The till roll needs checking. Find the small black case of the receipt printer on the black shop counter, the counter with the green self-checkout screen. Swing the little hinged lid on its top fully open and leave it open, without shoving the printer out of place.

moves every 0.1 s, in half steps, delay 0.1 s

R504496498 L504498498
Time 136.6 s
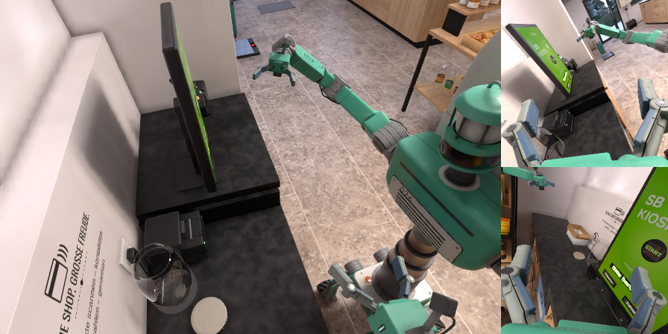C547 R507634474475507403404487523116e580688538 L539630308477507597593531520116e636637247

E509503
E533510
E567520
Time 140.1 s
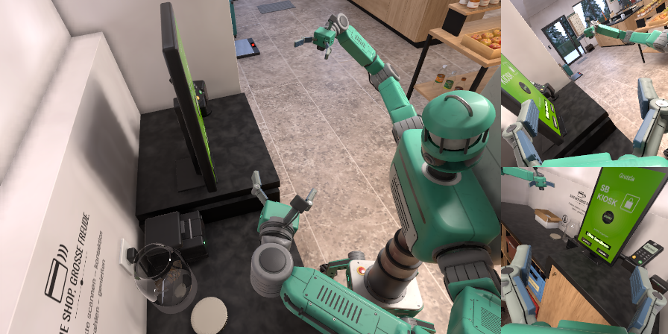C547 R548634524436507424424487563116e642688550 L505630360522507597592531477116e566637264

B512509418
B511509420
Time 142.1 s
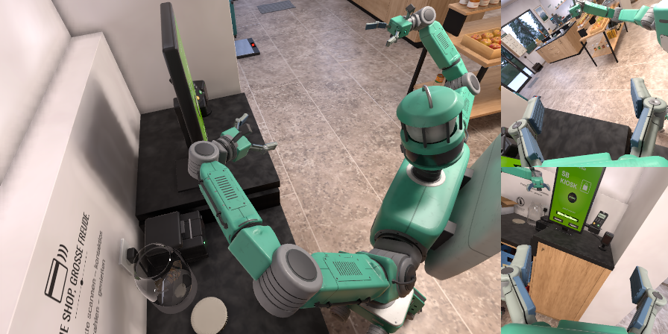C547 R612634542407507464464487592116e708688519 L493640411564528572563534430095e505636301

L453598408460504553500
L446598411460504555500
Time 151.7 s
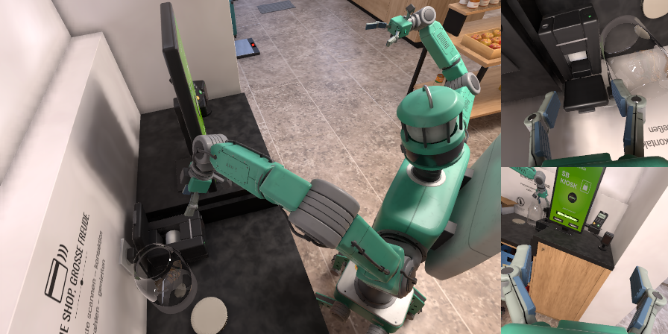C547 R612634542407507464464487592116e708688519 L436672378452587489523500403070e522615324

done
